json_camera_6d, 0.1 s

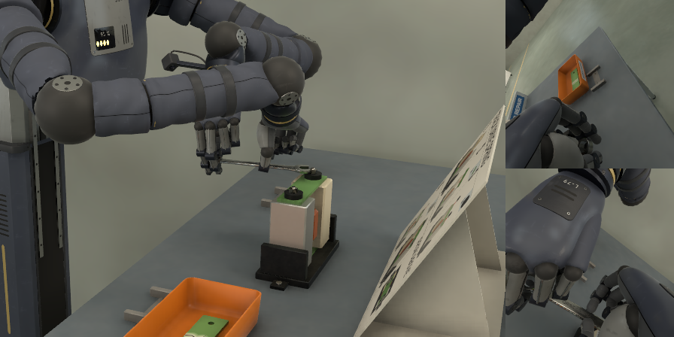R 25 0 1394, -12 90 43, 21 -40 89, 3, tips 18 32 107, 19 56 109, 7 45 65, -10 42 58, -22 41 52. L -65 -6 1409, 10 95 29, 21 -30 93, 6, tips 15 -36 124, 23 -57 125, 7 -58 125, -10 -40 66, -22 -39 60. Base. Camera 585, 3 -95 -32
{"right": {"position": [0.025, 0.000, 1.394], "rotation": [-0.969, -0.202, 0.140, 0.212, -0.398, 0.893], "gripper": 0.003, "thumb": [0.018, 0.032, 0.107], "index": [0.019, 0.056, 0.109], "middle": [0.007, 0.045, 0.065], "ring": [-0.010, 0.042, 0.058], "little": [-0.022, 0.041, 0.052]}, "left": {"position": [-0.065, -0.006, 1.409], "rotation": [-0.972, 0.032, 0.235, 0.214, -0.303, 0.929], "gripper": 0.006, "thumb": [0.015, -0.036, 0.124], "index": [0.023, -0.057, 0.125], "middle": [0.007, -0.058, 0.125], "ring": [-0.010, -0.040, 0.066], "little": [-0.022, -0.039, 0.060]}, "base": [0.000, 0.000, 0.000]}

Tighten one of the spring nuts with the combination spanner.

{"right": {"position": [0.028, 0.003, 1.395], "rotation": [-0.971, -0.201, 0.133, 0.204, -0.396, 0.895], "gripper": 0.000, "thumb": [0.018, 0.034, 0.105], "index": [0.020, 0.051, 0.106], "middle": [0.007, 0.045, 0.065], "ring": [-0.010, 0.041, 0.059], "little": [-0.021, 0.041, 0.052]}, "left": {"position": [-0.063, -0.004, 1.409], "rotation": [-0.973, 0.037, 0.226, 0.205, -0.302, 0.931], "gripper": 0.006, "thumb": [0.016, -0.037, 0.124], "index": [0.023, -0.057, 0.126], "middle": [0.007, -0.058, 0.125], "ring": [-0.010, -0.040, 0.066], "little": [-0.021, -0.039, 0.060]}, "base": [0.000, 0.000, 0.000]}
